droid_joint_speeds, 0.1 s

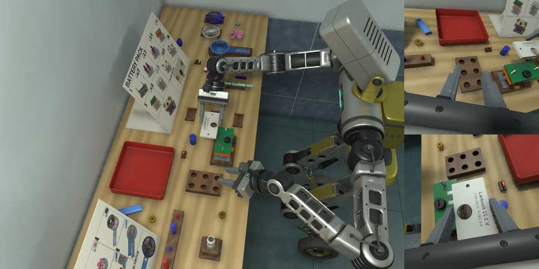R joints 67 6 -43 65 -102 86 -44, 546 61 127, 1 68 -73, 100 0 0, 59. L joints 84 92 -79 129 -106 41 24, 459 301 173, 76 -30 -57, -37 -93 0, 35. Torso joints 326. Base. Camera 428 859 1224, 10 -55 -83, -99 -17 -1

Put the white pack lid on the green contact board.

[-0.22, 0.04, -0.13, 0.67, -0.12, -0.07, 0.52, 0.55, 0.00, 0.00, 0.00, 0.00, 0.00, 0.00, 0.00, 0.68, 0.000, 0.000, 0.000, 0.00]
